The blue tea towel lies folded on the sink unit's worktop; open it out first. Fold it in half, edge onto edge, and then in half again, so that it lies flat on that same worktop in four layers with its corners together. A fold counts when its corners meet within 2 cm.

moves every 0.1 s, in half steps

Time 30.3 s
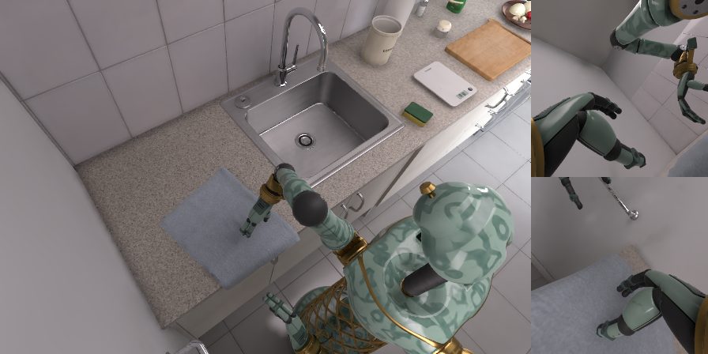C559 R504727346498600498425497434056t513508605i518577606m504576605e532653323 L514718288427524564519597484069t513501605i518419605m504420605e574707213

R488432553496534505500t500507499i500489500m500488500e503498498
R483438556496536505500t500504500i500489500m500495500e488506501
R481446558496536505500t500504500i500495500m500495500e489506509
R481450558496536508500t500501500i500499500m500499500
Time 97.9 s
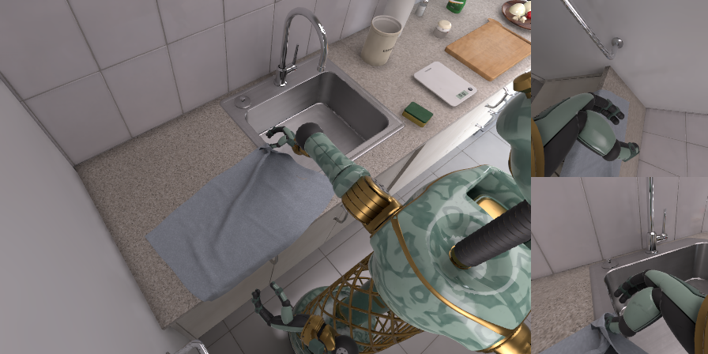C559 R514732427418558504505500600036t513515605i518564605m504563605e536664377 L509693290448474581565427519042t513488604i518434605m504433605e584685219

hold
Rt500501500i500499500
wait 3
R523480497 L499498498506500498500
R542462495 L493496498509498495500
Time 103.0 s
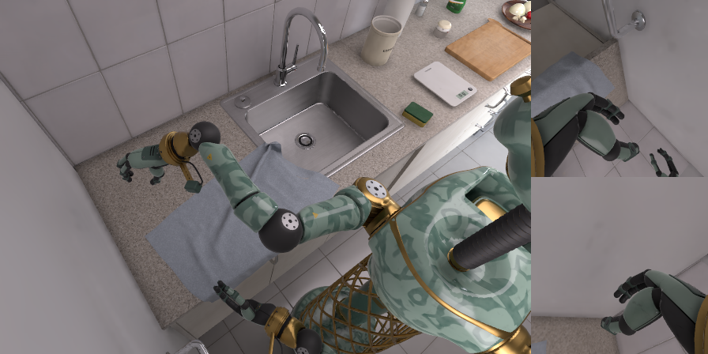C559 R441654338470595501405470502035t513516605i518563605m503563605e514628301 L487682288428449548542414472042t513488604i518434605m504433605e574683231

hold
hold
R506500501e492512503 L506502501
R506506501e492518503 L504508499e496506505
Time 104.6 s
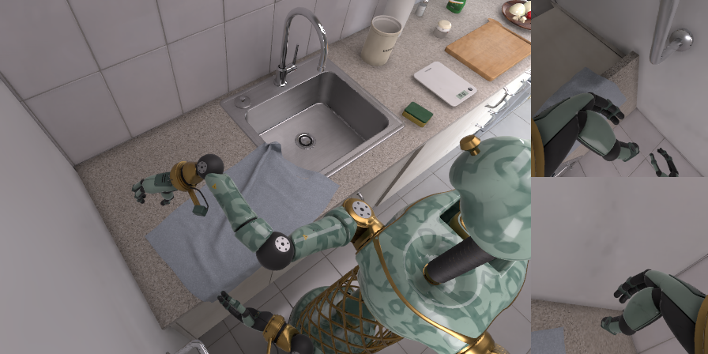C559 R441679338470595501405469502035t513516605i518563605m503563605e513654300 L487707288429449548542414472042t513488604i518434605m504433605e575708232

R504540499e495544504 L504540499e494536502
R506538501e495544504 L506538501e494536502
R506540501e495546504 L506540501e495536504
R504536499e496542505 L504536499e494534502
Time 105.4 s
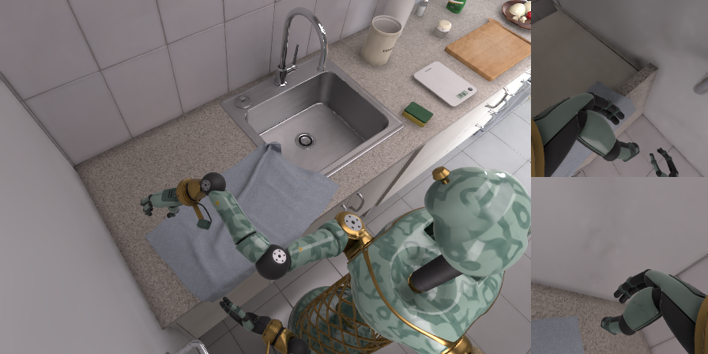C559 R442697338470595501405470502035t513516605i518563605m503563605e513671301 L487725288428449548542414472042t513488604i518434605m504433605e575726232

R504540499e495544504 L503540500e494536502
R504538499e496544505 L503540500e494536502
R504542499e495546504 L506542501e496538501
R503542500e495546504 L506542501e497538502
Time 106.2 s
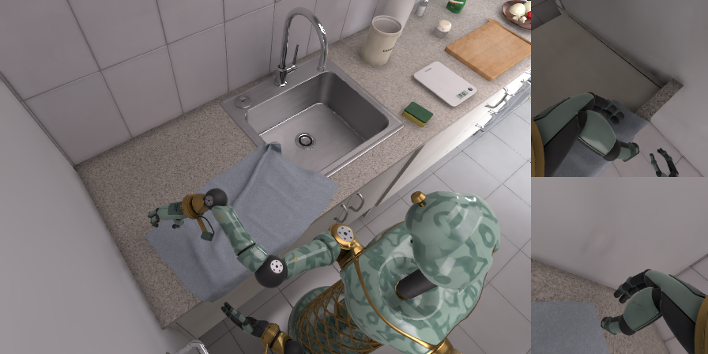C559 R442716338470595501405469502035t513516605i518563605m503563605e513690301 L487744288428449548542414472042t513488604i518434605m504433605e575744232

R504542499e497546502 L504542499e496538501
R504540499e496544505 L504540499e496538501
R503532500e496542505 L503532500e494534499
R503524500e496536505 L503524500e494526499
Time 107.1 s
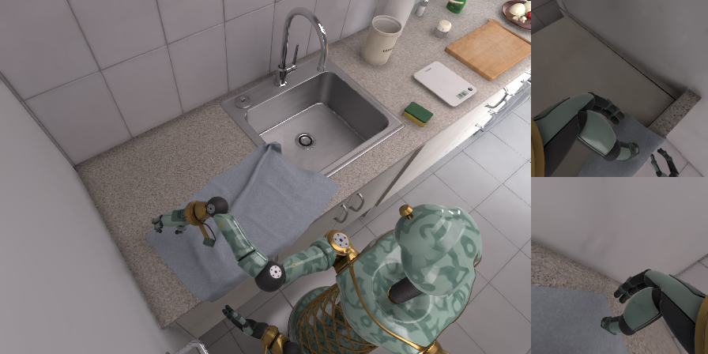C559 R442726338469595501405469502035t513516605i518563605m503563605e513701301 L487754288428449548542414472042t513488604i518434605m504433605e574756231

L496512511499504498500
L489522521498506497500
L487520525499506498500
L486514524499504498500
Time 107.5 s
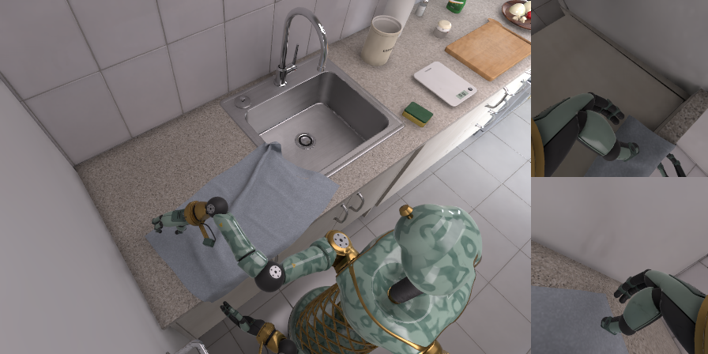C559 R442726338470595501405470502035t513516605i518563605m503563605e513701301 L484757292430451551540413471042t513488604i518434605m504433605e571754235

L483506524
L483500524
L483498524500502500500
L484496522
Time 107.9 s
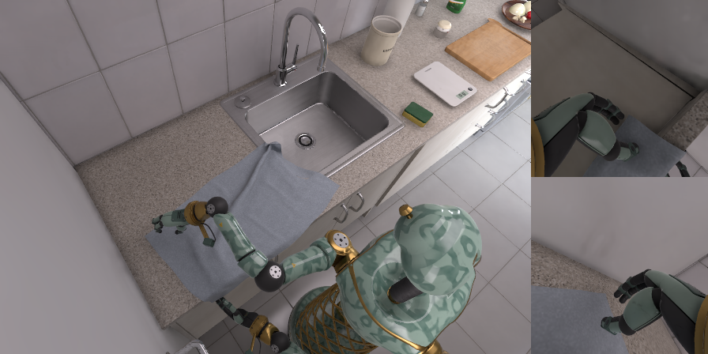C559 R442726338469595501405469502035t513516605i518563605m503563605e513701301 L480758297430451552539413471042t513488604i518434605m504433605e567750241

L493488513
L501482504
L506478501
L507476499
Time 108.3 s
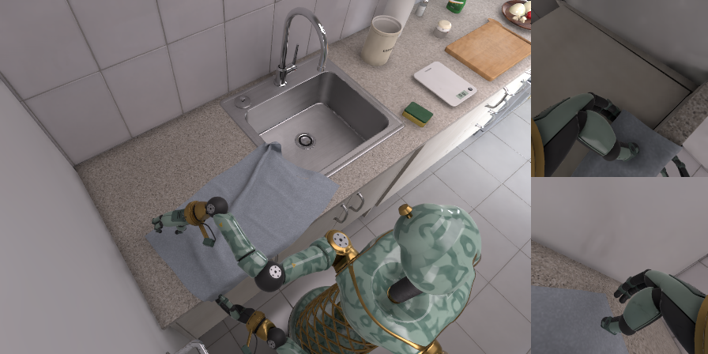C559 R442726338470595501405470502035t513516605i518563605m503563605e513701301 L478755299430451552539413471042t513488604i518434605m504433605e565748243

L506478498
L509482495
L514490489
L518494484
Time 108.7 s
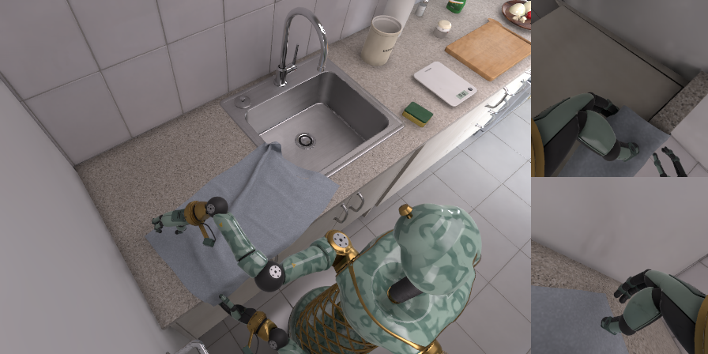C559 R442726338470595501405470502035t513516605i518563605m503563605e513701301 L479751298430451552539413471042t513488604i518434605m504433605e565747240

L518498481
L516498482
L513498490
hold
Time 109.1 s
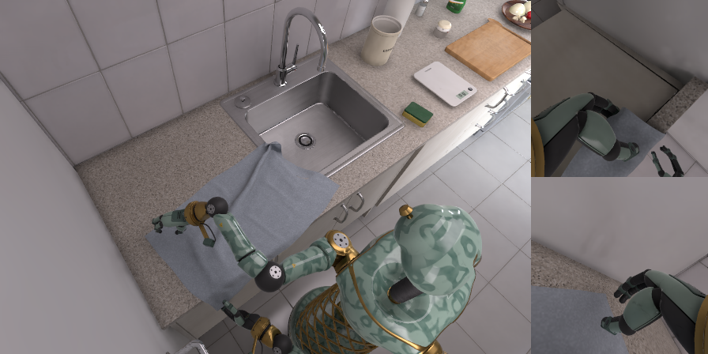C559 R442726338470595501405470502035t513516605i518563605m503563605e513701301 L481751295430451552539413471042t513488604i518434605m504433605e567748235

hold
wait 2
Lt500495500i500505500m500505500
hold
Li500505500m500505500
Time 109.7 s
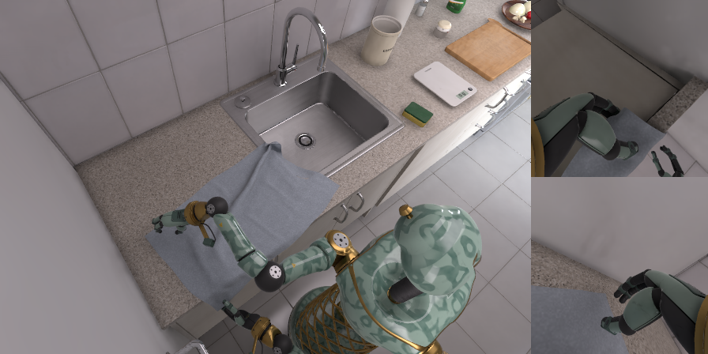C559 R442726338470595501405470502035t513516605i518563605m503563605e513701301 L481751295430451552539413471038t513486604i518436605m504436605e567748235

Lt500496500i500505500m500505500
Lt500497500i500504500m500505500
Lt500497500i500504500m500505500
Lt500497500i500504500m500505500
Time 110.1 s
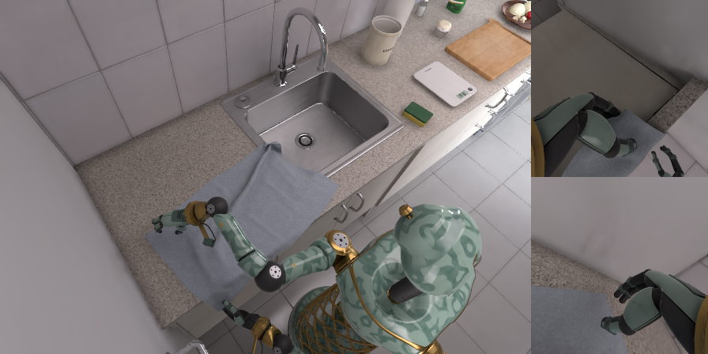C559 R442726338470595501405470502035t513516605i518563605m503563605e513701301 L481751295430451552539413471027t513482604i518442605m504442605e567748236

Lt500496500i500504500m500505500
Li500504500m500505500
Lt500496500i500504500m500505500
Lt500496500i500504500m500505500
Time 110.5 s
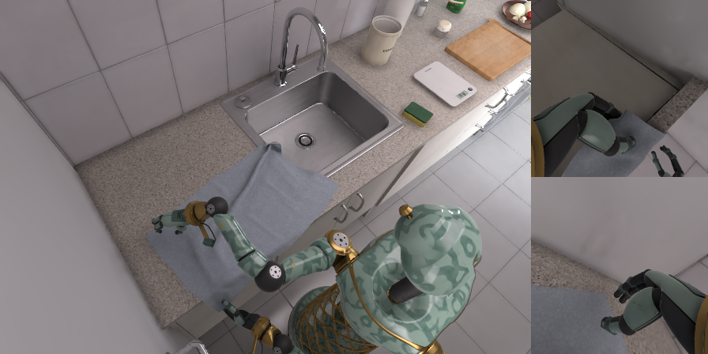C559 R442726338470595501405470502035t513516605i518563605m503563605e513701301 L481751295430451552539413471018t513478604i518447605m504448605e567748236

Lt500496500i500505500m500505500
Lt500496500i500505500m500505500
Lt500496500i500505500m500505500
Lt500496500i500505500m500505500
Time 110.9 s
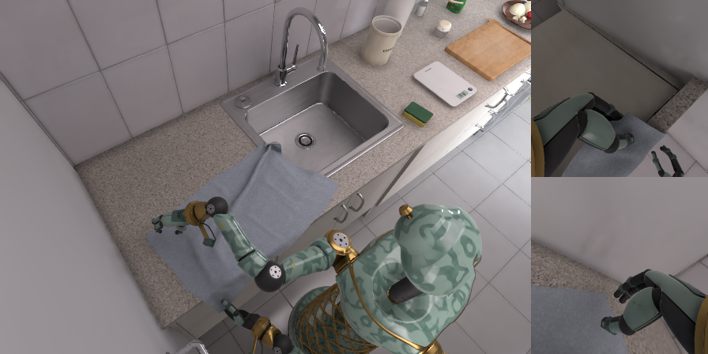C559 R442726338470595501405470502035t513516605i518563605m503563605e513701301 L481751295430451552539413471008t513473604i518452605m504454605e567748236

Lt500496500i500505500m500505500
Lt500496500i500505500m500505500
Lt500496500i500506499m500505500
Lt500496500i500506498
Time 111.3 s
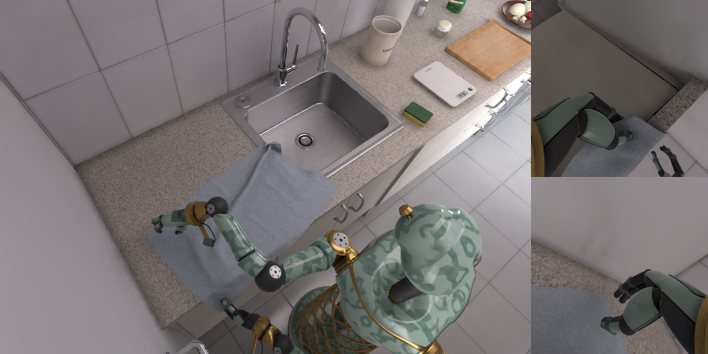C559 R442726338470595501405470502035t513516605i518563605m503563605e513701301 L481751295430451552539413471000t513469604i518457606m504460606e567748236

Lt500495500
Lt500494500
Lt500492498m500504498
Lt502478490i498514494m501509495
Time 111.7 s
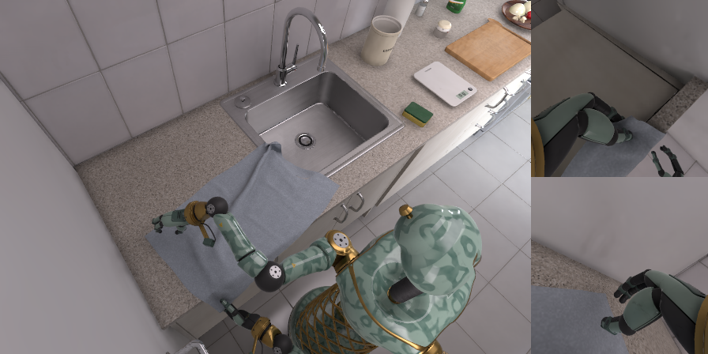C559 R442726338470595501405470502035t513516605i518563605m503563605e513701301 L481751295430451552539413471000t513468606i518458605m504460606e567748236

Lt504466480i497523487m501513491
Lt505462476i496526484m502513491
hold
hold
hold
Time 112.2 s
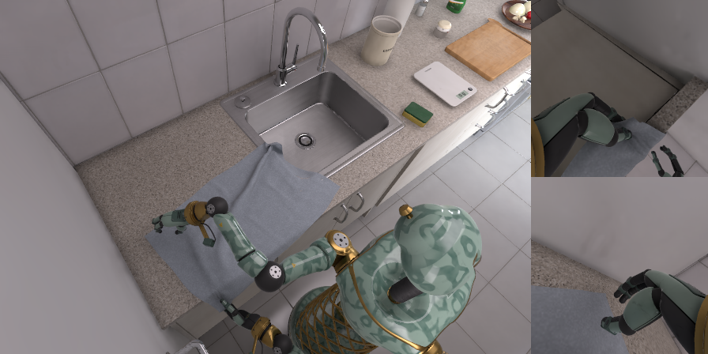C559 R442726338470595501405470502035t513516605i518563605m503563605e513701301 L481751295430451552539413471000t513467605i518458605m504464604e567748236

Lt505463477
hold
R503494500 L504494499
R503480500e496486505 L504480499e498480504
R504464499e495468504 L504464499e498462504
R504452499e497458502 L506454501e495450504
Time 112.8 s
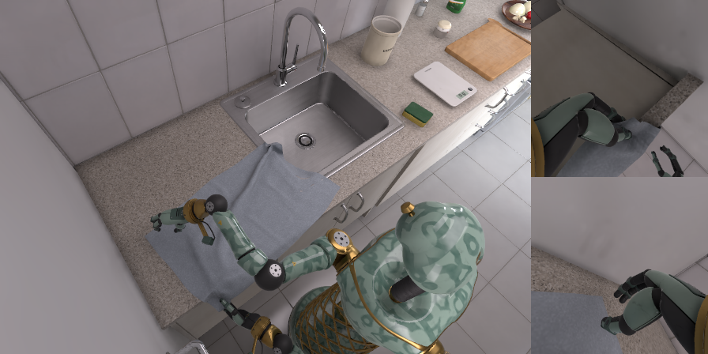C559 R441723338470595501405470502035t513516605i518563605m503563605e513697301 L481748295430451552539413471000t513467605i518458605m504464604e567744235

R504448499e496456505 L506448501e496448501
R504450499e496458505 L506450501e494450502
R504458499e496462505 L504456499e495454504
R503468500e494468502 L504468499e498460507
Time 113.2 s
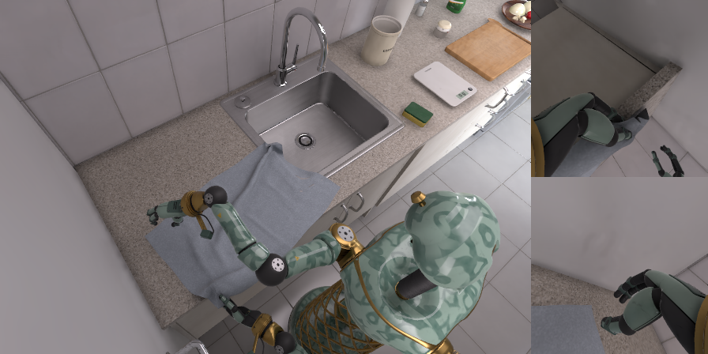C559 R442711338470595501405470502035t513516605i518563605m503563605e514687301 L482736295430451552539413471000t513467605i518458605m504464604e567734235

R503484500e494482502 L504484499e499474508
Le496488505
hold
hold
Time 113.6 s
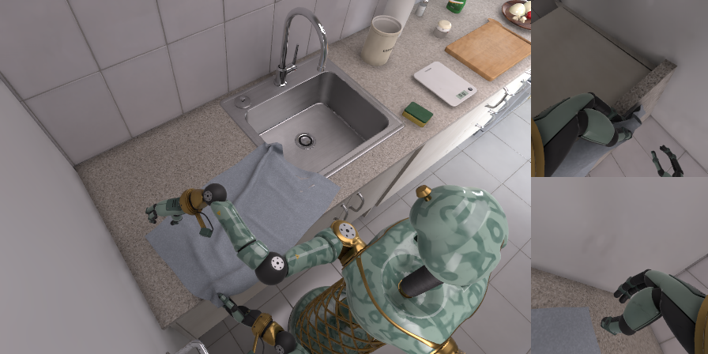C559 R441709338470595501405470502035t513516605i518563605m503563605e513685301 L481734295430451552539413471000t513467605i518458605m504464604e567731235

hold
R489524499500500490500
R473552498498498478500
R466564501498500474500
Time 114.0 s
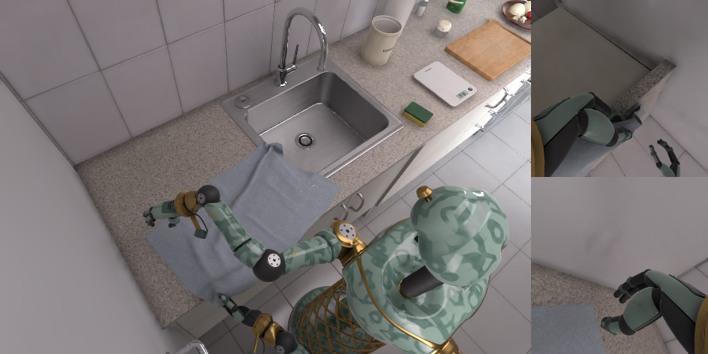C559 R439713338475597500403475502035t513516605i518563605m503563605e511687304 L482734294430451552539413471000t513467605i518458605m504464604e567731235

R467562500500500474500
R474556500500500477500
R483548498499500483500
R490542497
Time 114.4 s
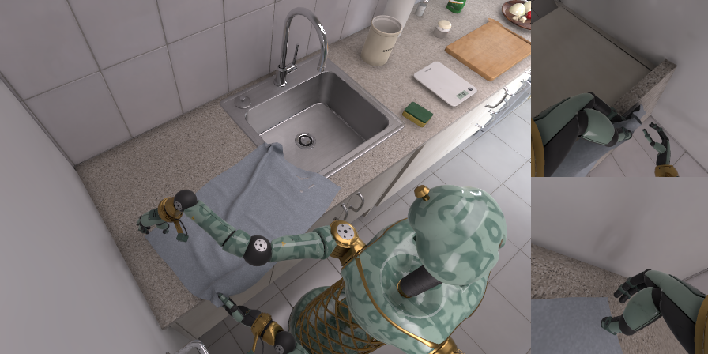C559 R432728338495600500400495502035t513516605i518563605m503563605e506693314 L481734295430451552539413471000t513467605i518458605m504464604e567731235

R496538498499500498500
R500534497
R504528499
R504516499
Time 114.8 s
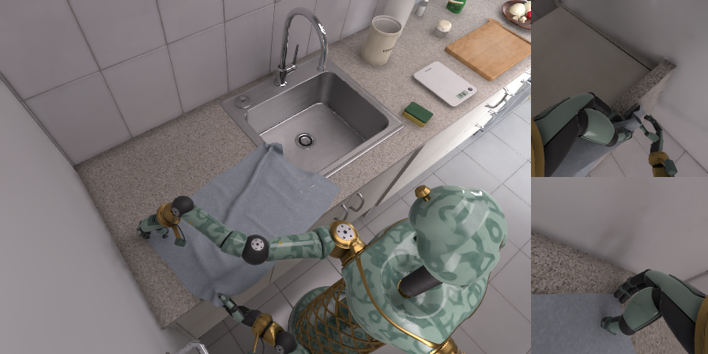C559 R431736338496600499400496502035t513516605i518563605m503563605e505697315 L481734295430451552539413471000t513467605i518458605m504464604e567731235

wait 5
R507498499
hold
R507498499
hold
hold
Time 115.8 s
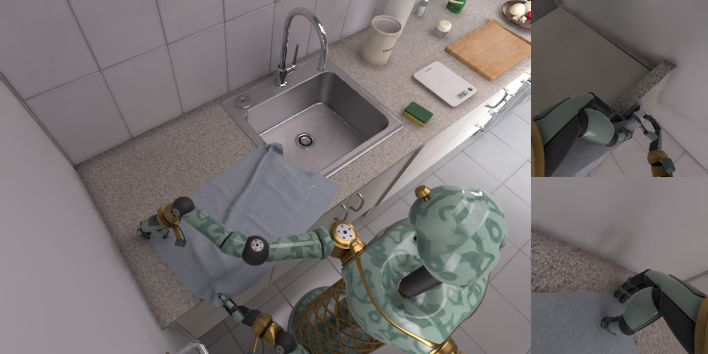C559 R431736338496600499400496502035t513516605i518563605m503563605e505697315 L481734295430451552539413471000t513467605i518458605m504464604e567731235

R507500499
R507502499
hold
R506502498
R506504498
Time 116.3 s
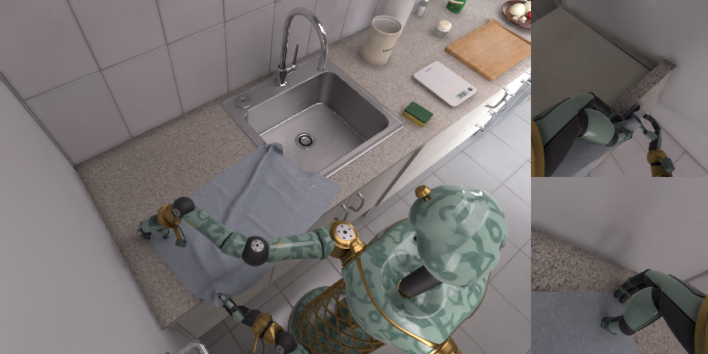C559 R431736338496600499400496502035t513516605i518563605m503563605e505697315 L482734295430451552539413471000t513467605i518458605m504464604e567731235

R506506501
hold
Rt500499500
R503506500t500498500
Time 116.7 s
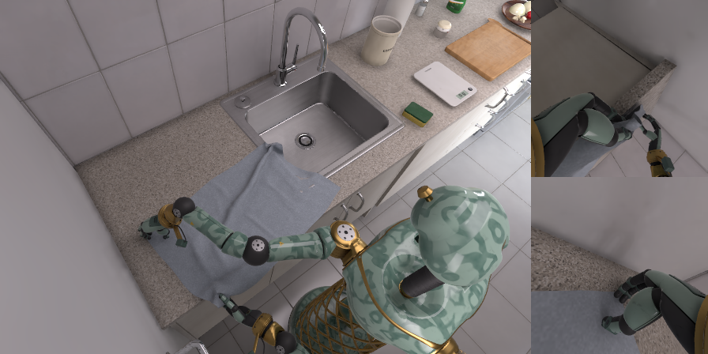C559 R431736338496600499400496502034t512517604i518563605m503563605e504697315 L482734295430451552539413471000t513467605i518458605m504464604e567731235

hold
Rt501498500
Rt500503500i500495500m500495500
hold
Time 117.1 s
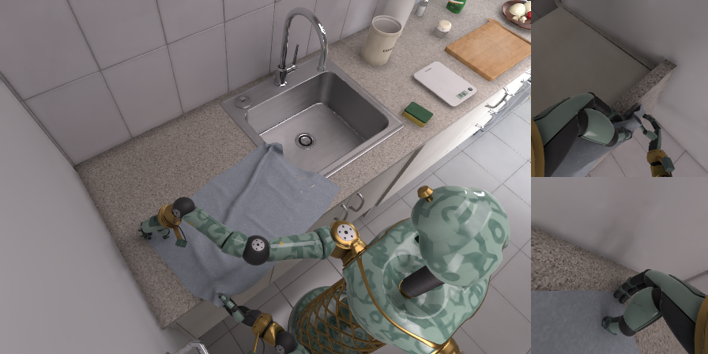C559 R431737338496600499400496502033t512517604i518562605m503563605e504697315 L482734295430451552539413471000t513467605i518458605m504464604e567731236

Rm500495500
Rt500504500i500495500m500495500
Rm500495500
Ri500495500m500495500
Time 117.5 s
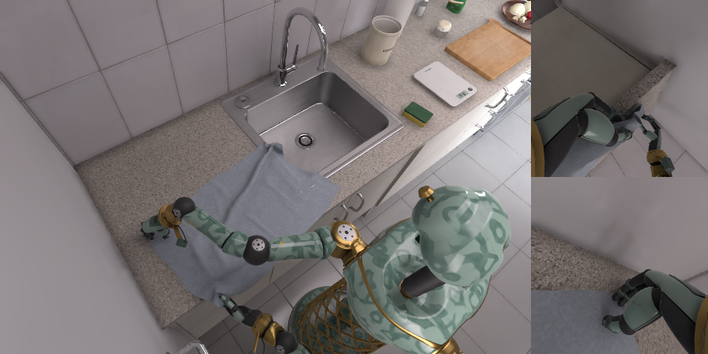C559 R431737338496600499400496502024t512518604i518556605m503555605e504698316 L482734295430451552539413471000t513467605i518458605m504464604e567731236

Rt500504500i500495500m500495500
Ri500495500m500495500
Rt500504500i500495500m500495500
Rt500505500i500495500m500495500
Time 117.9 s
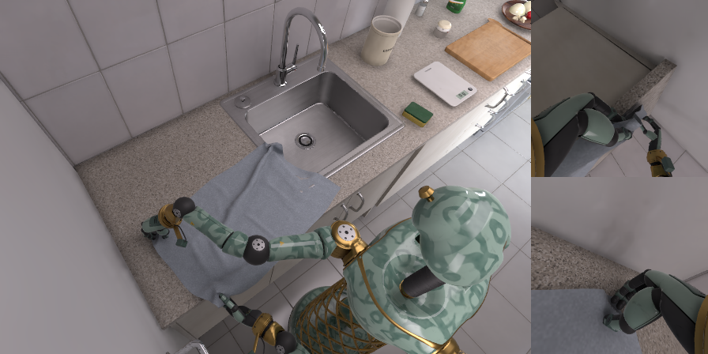C559 R431736338496600499400496502017t512520604i518550605m503550605e504698316 L482734295430451552539413471000t513467605i518458605m504464604e567731236

Ri500495500m500495500
Rt500505500i500495500m500495500
Rt500506500i500494500m500495500
Ri500494500m500495500
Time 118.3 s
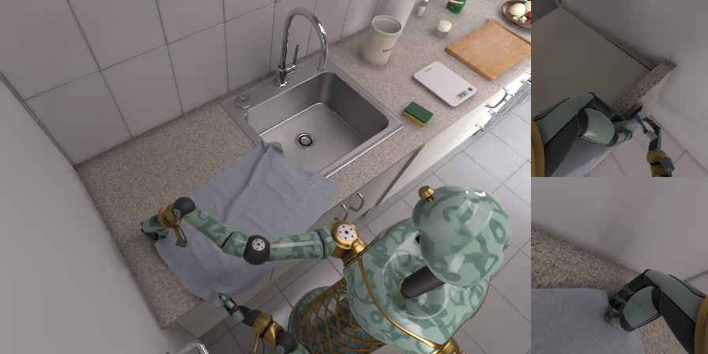C559 R431736338496600499400496502007t512525605i518544606m503544605e504698316 L482734295430451552539413471000t513467605i518458605m504464604e567731236

Rt500506500i500494499m500495500
Rt500506500i500495499m500495500
Rt501506500
Rt501507500
Rt501505499i500501500
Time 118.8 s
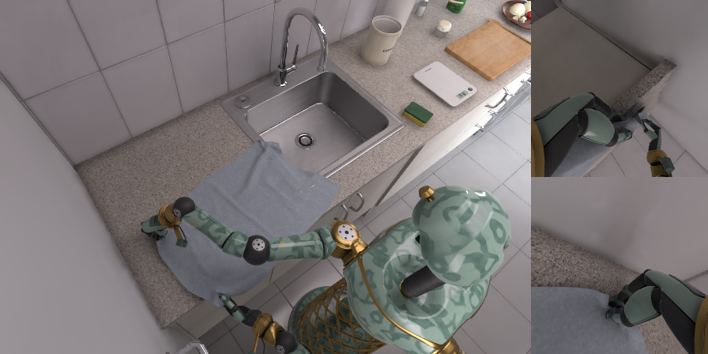C559 R431736338496600499400496502000t512528605i518540605m503539606e504698316 L482734295430451552539413471000t513467605i518458605m504464604e567731236

Rt502517494i499492496m501495497
Rt504530486i497482491m501490494
Rt506538477i496476485m501486491
hold
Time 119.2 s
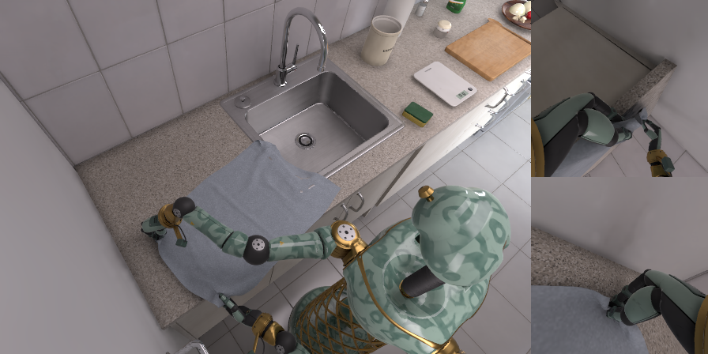C559 R431737338496600499400496502000t512531605i518539604m504538605e504698316 L482734295430451552539413471000t513467605i518458605m504464604e567731236

Rt506538477i496477485
hold
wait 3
R504500499e498498501 L503494500e500492503
R504490499e498490501 L503484500e498482504
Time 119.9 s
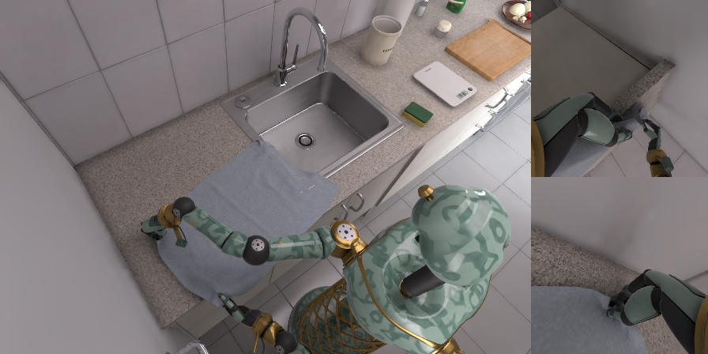C559 R431736338496600499400496502000t512531605i518539605m504538605e504697315 L482733295430451552539413471000t513467605i518458605m504464604e567730236

R504476499i496476485e498478504 L503474500e497472502
R507462499e499468506 L507464499e497464500
R509450498e499464508 L509452498e496456501
R509450498e497464510 L509450498e494452502
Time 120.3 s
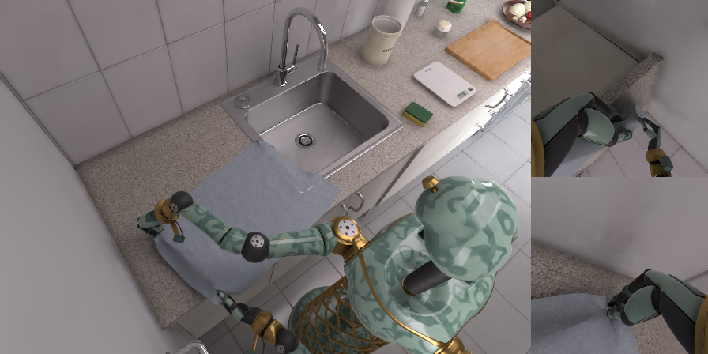C559 R431728338496600499400496502000t512531605i518539605m504537605e505690315 L481724295430451552539413471000t513467605i518458605m504464604e567724235

R507456499e496464511 L507456499e495452504
R504460499e497464510 L504460502e495452506
R504458499e497464510 L503458500e495452506
R506458501e497464510 L504458499e495452504
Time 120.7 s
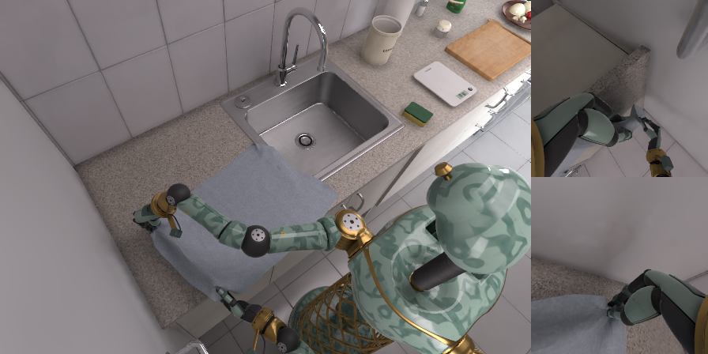C559 R430718338496600499400496502000t512531605i518539605m504537605e505681315 L481715295430451552539413471000t513467605i518458605m504464604e567714235

R507460499e497466510 L507460499e496456505
R507458499e496464508 L507460499e496456505
R507456499e497462510 L506458501e495452506
R507456499e497462510 L506456501e494450505
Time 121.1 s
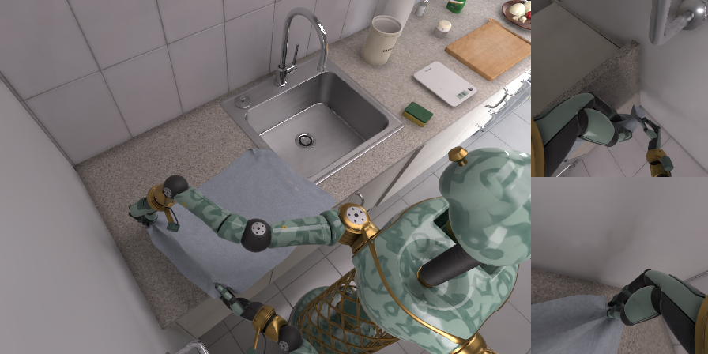C559 R431709338496600499400496502000t512531605i518539605m504537605e505671315 L481706295430451552539413471000t513467605i518458605m504464604e567705235

R507460499e497466510 L506460501e496454505
R507460499e497466510 L504460499e496454505
R507458499e497464510 L506458501e495454504
R506460498e497466510 L507460499e495456504
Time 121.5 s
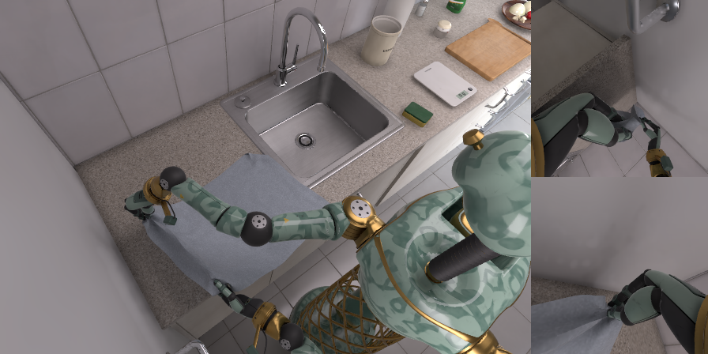C559 R431700338496600499400496502000t512531605i518539605m504537605e505662315 L481697295430451552539413471000t513467605i518458605m504464604e567696235

R506462498e497468510 L507462499e496456505
R507460499e497466510 L506458501e495454506
R507460499e497466510 L506460501e495454506
R507460499e497466510 L506460501e495454506
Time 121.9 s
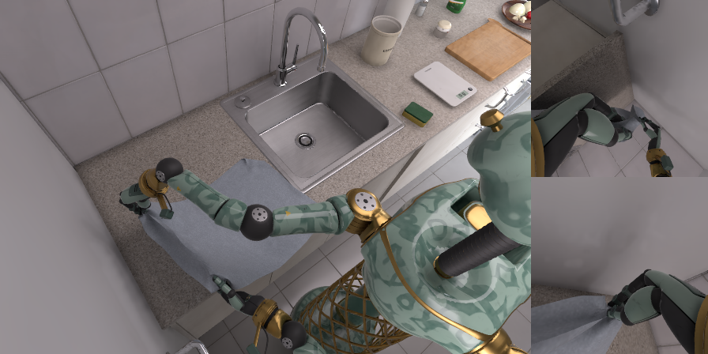C559 R430691338496600499400496502000t512531605i518539605m504537605e505654315 L481688295430451552539413471000t513467605i518458605m504464604e567687235

R507460499e497466510 L507460499e496454505
R509460498e496464508 L507460499e496452505
R509464498e498466507 L504464499e496454508
R507472499e496474508 L506474501e496462508
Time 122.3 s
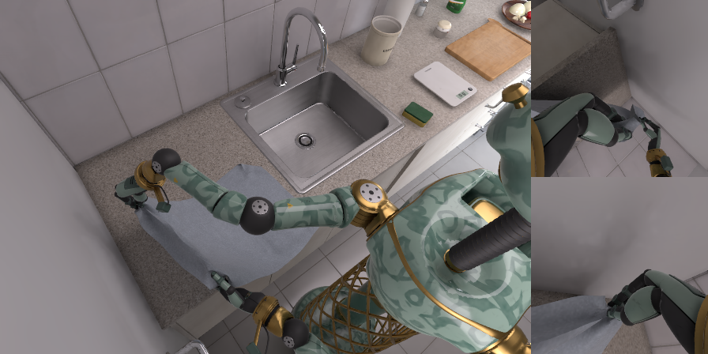C559 R430683338496600499400496502000t512531605i518539605m504537605e505645314 L481680295430451552539413471000t513467605i518458605m504464604e567679235

R507484499e497486510 L507484499e495474506
hold
hold
R507496499 L506498501
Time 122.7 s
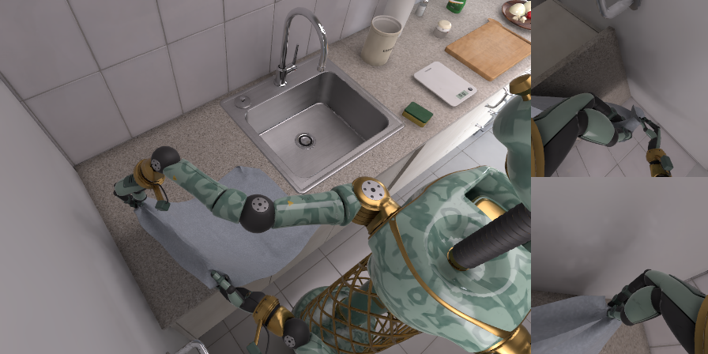C559 R430682338496600499400496502000t512531605i518539605m504537605e505642314 L481679295430451552539413471000t513467605i518458605m504464604e568676235

hold
hold
hold
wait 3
R510470503501498512500 L503470500487500510500
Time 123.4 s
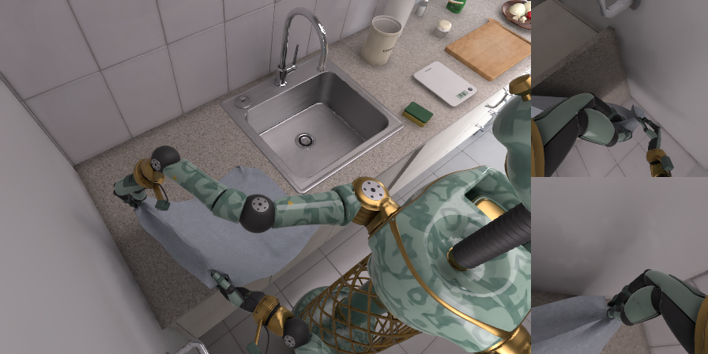C559 R430682338496600499400496502000t512531605i518539605m504537605e505642314 L481679295430451552539413471000t513467605i518458605m504464604e568676235

R509438505502498522500 L501444502476500518500
R511426504501498527500 L503434500473500521500
R512428506501498527500 L503434500474500522500
R509428505500498526500 L501434502474500522500
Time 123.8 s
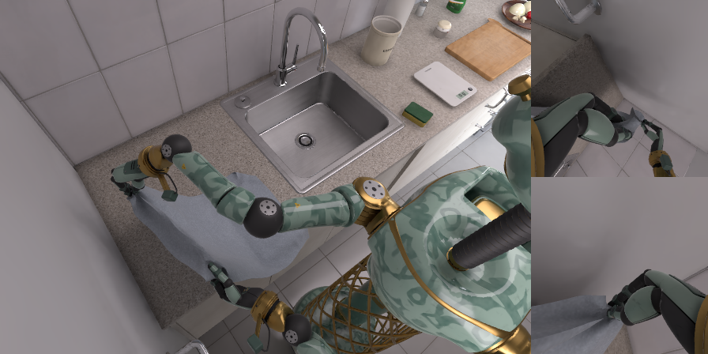C559 R431668339478598500402478500000t512531605i518539605m504537605e508635309 L480666295437452562552416487000t513467605i518458605m504464604e565668233

R508430507500498526500 L500434500473500521500
R508434507502498526500m501488492 L500436500472500522500
R506436505501498527500e506488495 L500438500474500522500
R507440502499498528500e505492496 L500440497476498521500
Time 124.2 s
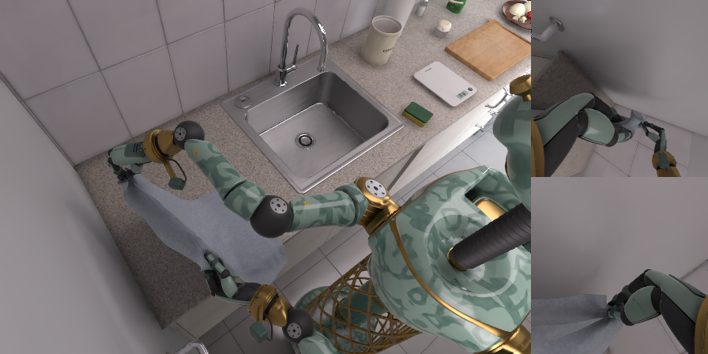C559 R431653340459591500409459499000t512531605i518539605m504537605e510629307 L479652296445456571565424504000t513467605i518458605m504464604e562656232

R507444499499496531500e505492496 L500444497475496520500
R507448499500496533500e504496495 L502446496476494521500
R507450499499498531500 L502448496476494521500
R507452499499498531500 L502448496476494521500
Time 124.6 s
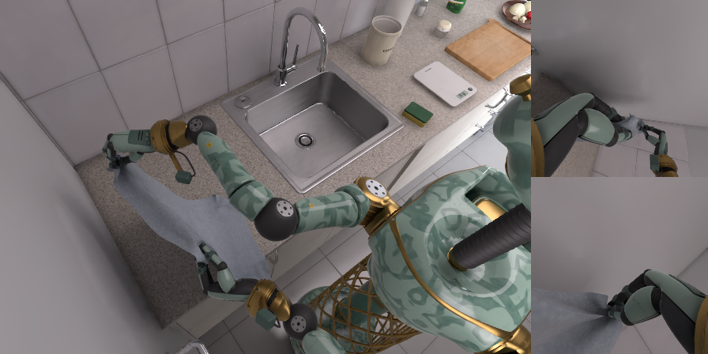C559 R430642340441581498419441497000t512531605i518539605m504537605e512627305 L479641295448461576574436518000t513467605i518458605m504464604e562646233

R504454499497498532500 L502448496476494521500
R504454499497498532500 L501450494475494520500
R504454499500498533500 L501450494475494520500
R507454499500498533500 L501450494476494521500
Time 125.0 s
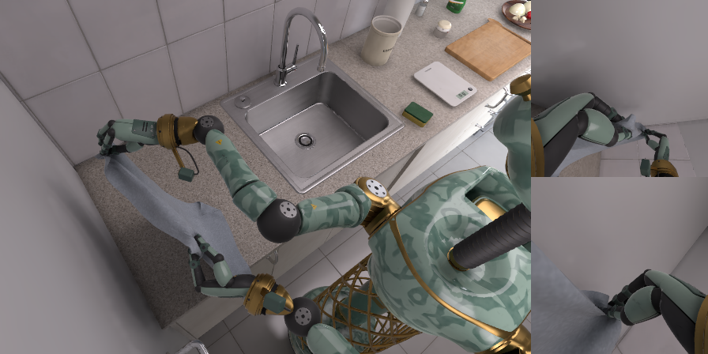C559 R430630340422562496438421496000t512531605i518539605m504537605e513626304 L477629294450470581582455534000t513467605i518458605m504464604e563636235

R506454498497496532500 L504450495476494521500
R505454496496496531500 L505452494476494521500
R505454496498496530500e491512507 L504454492478492520500
R508456497498496527500e491514507 L504454492480490520500
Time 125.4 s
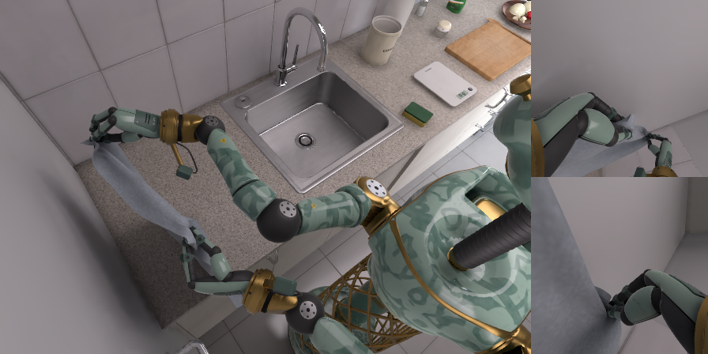C559 R430619340410542493458409496000t512532604i518539605m504537605e513627304 L477619293450478584586475544000t514467605i518458605m504465604e565629237

R506458495498498527500 L504456492480490520500
R506458495497498528500 L504456492479490522500
R506456495497496528500 L505456491478492520500
R506456495499496528500 L505456491478492520500
